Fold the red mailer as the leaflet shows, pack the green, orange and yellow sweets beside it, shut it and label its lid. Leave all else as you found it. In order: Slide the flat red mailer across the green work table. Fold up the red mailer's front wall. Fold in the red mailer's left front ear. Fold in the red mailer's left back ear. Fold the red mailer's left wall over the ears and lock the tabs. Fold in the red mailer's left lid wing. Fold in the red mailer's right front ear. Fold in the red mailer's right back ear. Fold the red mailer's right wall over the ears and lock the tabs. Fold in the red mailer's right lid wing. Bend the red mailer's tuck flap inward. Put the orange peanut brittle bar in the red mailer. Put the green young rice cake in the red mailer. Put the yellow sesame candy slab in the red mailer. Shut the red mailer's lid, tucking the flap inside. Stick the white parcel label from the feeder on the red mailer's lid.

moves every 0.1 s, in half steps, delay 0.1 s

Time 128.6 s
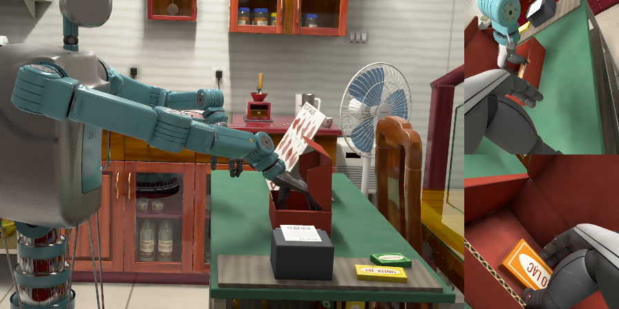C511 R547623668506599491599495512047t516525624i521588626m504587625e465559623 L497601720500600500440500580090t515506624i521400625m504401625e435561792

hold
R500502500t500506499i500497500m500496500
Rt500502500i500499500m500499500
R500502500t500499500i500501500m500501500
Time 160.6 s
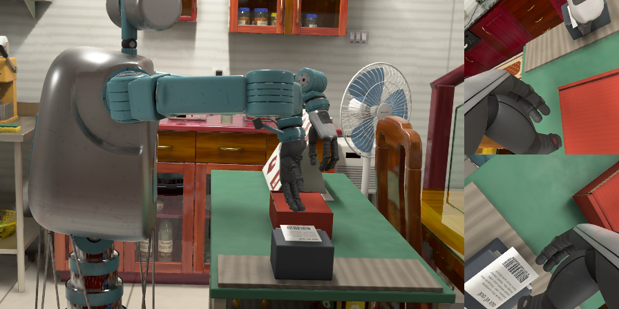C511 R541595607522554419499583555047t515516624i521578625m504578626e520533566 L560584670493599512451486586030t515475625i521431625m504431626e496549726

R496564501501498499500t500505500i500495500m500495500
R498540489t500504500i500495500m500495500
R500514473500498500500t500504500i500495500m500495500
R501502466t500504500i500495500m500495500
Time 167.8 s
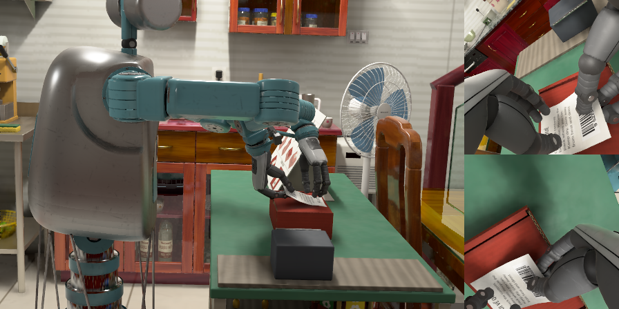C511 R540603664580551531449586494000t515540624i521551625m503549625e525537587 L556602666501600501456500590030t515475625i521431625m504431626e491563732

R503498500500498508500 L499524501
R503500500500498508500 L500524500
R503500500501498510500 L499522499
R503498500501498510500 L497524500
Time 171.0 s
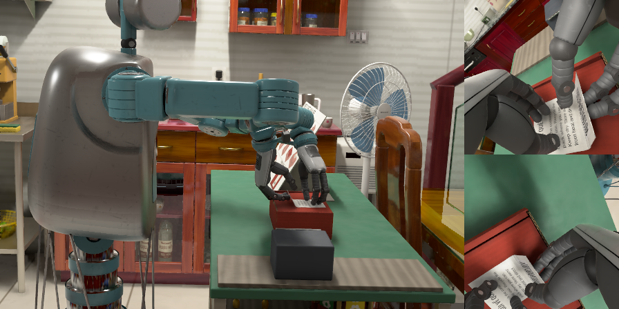C511 R540602663574558533441580492014t515533624i521562625m504562625e525536585 L555607666502600501456500590028t514474624i521431625m504431625e490565731

R492502500 Lt500500501
R484502501
R477502499 Lt501500500i500499500
R469502502499506499500 Lt501501500
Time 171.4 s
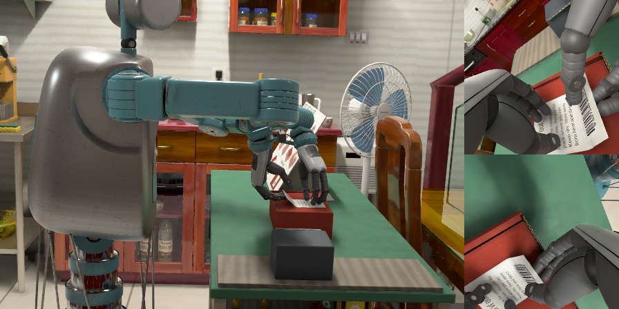C511 R537602663574558533441580492014t515533624i521562625m504562625e525536585 L555607666502600501456500590028t514474625i522431626m504431625e490565731

R460504504499514499500 Li499498500
R460510504499516499500 Lt501501500
R467520500499514499500
R483530496499508499500 Lt501502500
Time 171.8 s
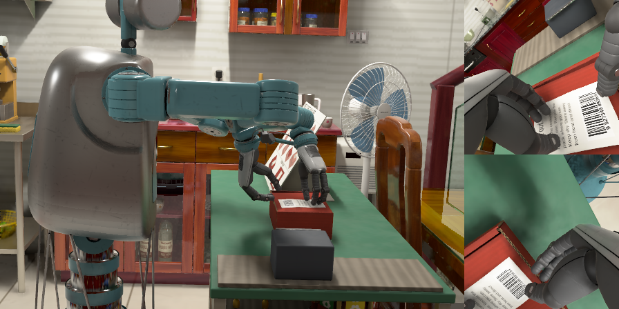C511 R529603663578558525441581497014t515533624i521561625m504562625e525537589 L555607666502600501456500590029t514474624i521431625m504431625e490565731

R500536494 Lt502502500
R504528496
R504512499 Lt502502501
hold
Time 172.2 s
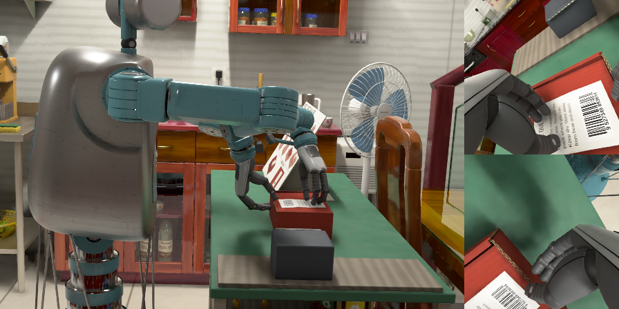C511 R528609662579557523442581498014t515533624i521561625m504562625e525541591 L555607666502600500456500590029t514475624i521431625m504431625e490565731

Lt503502501m501499500
hold
L489516502t503503501
L474516502
L463516501501502501500i500498500m499500500
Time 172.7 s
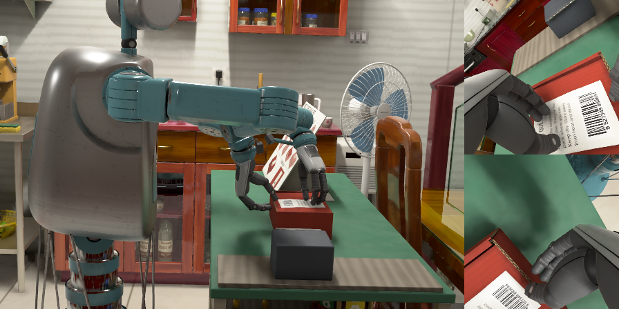C511 R529609662579557523441581498014t515533624i521561625m504562625e525541591 L554607666502600501456500590029t514475624i521431625m505430625e490565732

L460518501501506501500
L460518501500508503500t503503501
L460516501500508503500
L459516500501508501500t503503501
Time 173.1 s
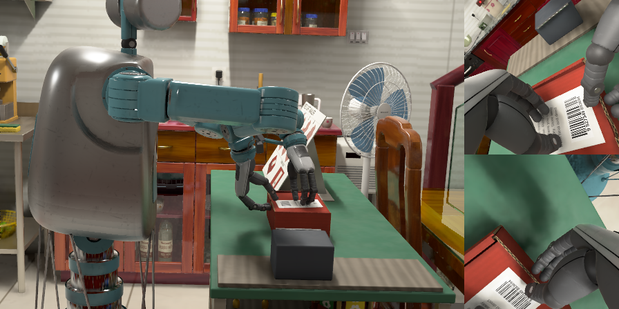C511 R528609662579557523441581498014t515533624i521562625m504562625e525541591 L546607666502600500461501592031t515475625i520429625m504430625e486568737

L457516501501508501500i501501500
L457516501500508503500
L460516501500508503500
L470516500t504504500i500501500
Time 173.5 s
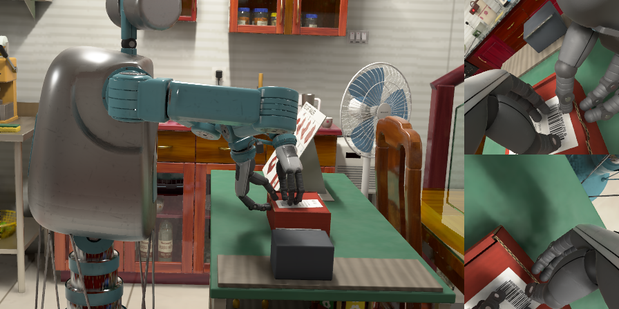C511 R528609662579557523441581498014t515533624i521562625m504562625e525541591 L539607665503600500465501594030t514475625i521430625m504430625e484569740

L482514501
Ri501499501 L494500503i500501501
L500482503
L504478502t500497500i500501500
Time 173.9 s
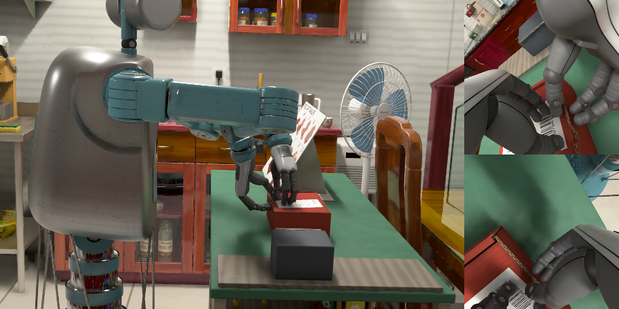C511 R528609662579557523441581498014t515533624i521562626m504562625e525541591 L537607666502600501467500594033t518478625i521430626m504430625e483570741

Ri500499500 L503486500t498498500
Lt497498500
Ri499499499 L500500500t498499500
R500500500t500498500i499501499m500501500 L500500500t499501500i500498500m500498500
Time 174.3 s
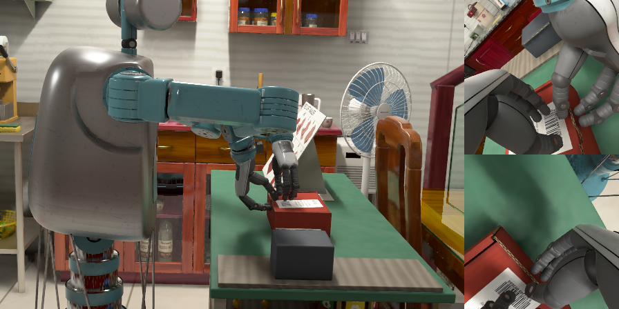C511 R529609662579557523441581498014t515533624i522561626m504562625e525541591 L537604666502600500466500594031t516476625i521431625m504430625e484568741

R485490495t500493500i499507499m500506500 L508482509503490503500t500507500i500492500m500493500
R464476487t500488500i500513500m500512500 L522460521508476506500t500513500i500487500m500488500
R456460467t500484500i500517500m500516500 L528450531508472506500t500517500i500483500m500484500
R461450446t500482500i500518500m500518500 L532452538504476504500t500514500i500487500m500487500
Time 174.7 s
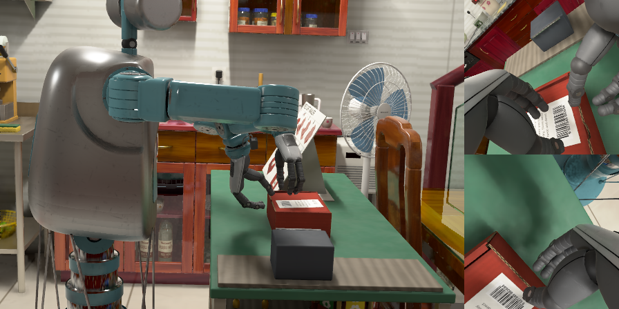C511 R523604659579557523442581498035t515522624i521572625m504572625e525539589 L541598670498600504454495589053t515487625i521419626m504419625e486564742

R484446430504496510500t500482500i500517500m500517500 L536460548501484501500i500492500
R509448424508490520500 L539468554499492499500
R530450421512486527500 L540472555494496497500
R543454422514484530500 L540474558494498497500
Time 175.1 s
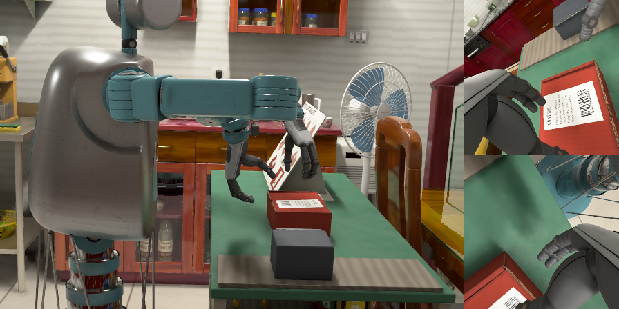C511 R522595646571564529434575498068t515506624i521588625m504588626e523533573 L548591679498600504448496585069t515495625i521411626m504411625e486560744

R548456423513484532500 L540474561496498496500
R548458426514484530500 L539476557497498497500
R533472450511488520500e462496448 L525484539e501480507
R512490481 L512492516
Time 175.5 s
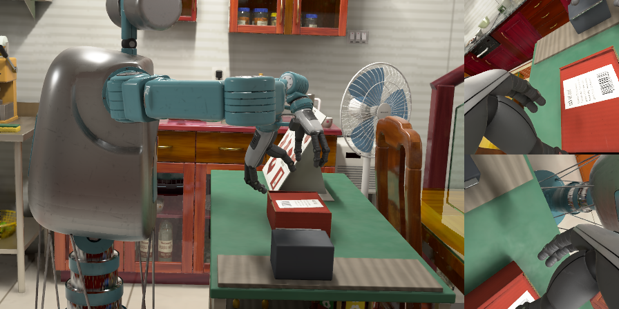C511 R531586630552573544419559497070t515504624i521589625m504589625e510532547 L556585691500600500446500584070t515496625i521411626m504411625e486557747

R501498499
R499500501499500501500
L499502499
hold
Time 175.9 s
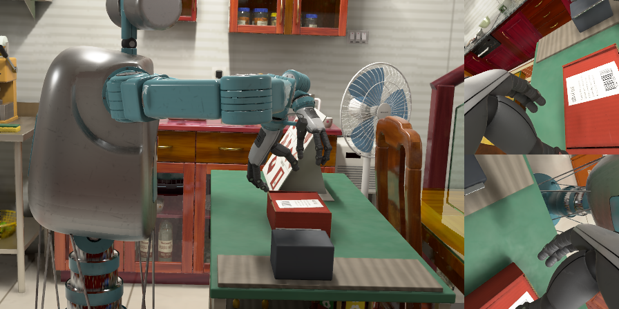C511 R531585629550574545418557496070t515504624i521589625m504589625e508531545 L556585692500600501446499584070t515496625i521411626m504411625e486555747

hold
L500500500
hold
hold
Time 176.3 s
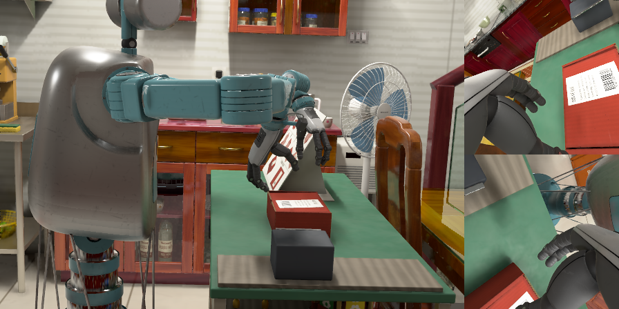C511 R531585629550574544418557496070t515504624i521589625m504589625e508531545 L556585692500600501446499584070t515496625i521411626m504411625e486555747

hold
hold
hold
hold
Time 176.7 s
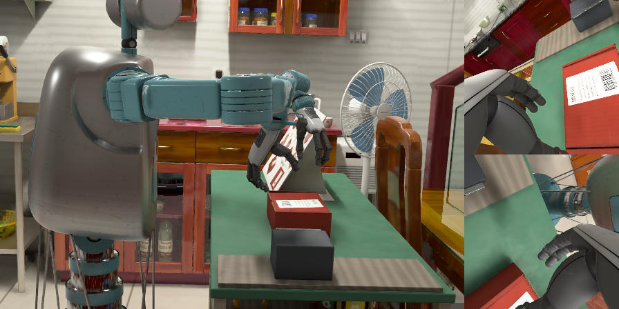C511 R531585629550574544418557496070t515504624i521589625m504589625e508531545 L556585692500600501446499584070t515496625i521411626m504411625e486555747

done
